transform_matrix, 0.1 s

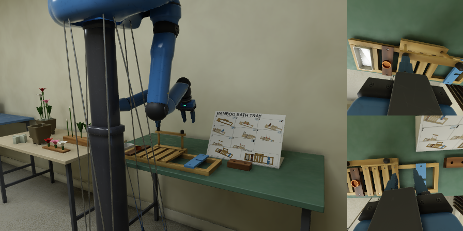R 346 -179 1044, 34 4 -94, 14 -99 0, 44. L 390 79 979, 0 0 -100, 3 -100 0, 0. Base. Camera -854 -849 1306, 83 54 -17, 54 -84 -2
right matrix: 0.930 0.137 0.342 0.346 0.130 -0.991 0.044 -0.179 0.344 0.003 -0.939 1.044; gripper: 0.044
left matrix: 1.000 0.026 -0.002 0.390 0.026 -1.000 0.003 0.079 -0.002 -0.003 -1.000 0.979; gripper: 0.000
base: 0.000 0.000 0.000

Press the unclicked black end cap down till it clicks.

left matrix: 1.000 0.026 0.004 0.389 0.026 -1.000 0.000 0.080 0.004 0.000 -1.000 0.970
base: 0.000 0.000 -0.001
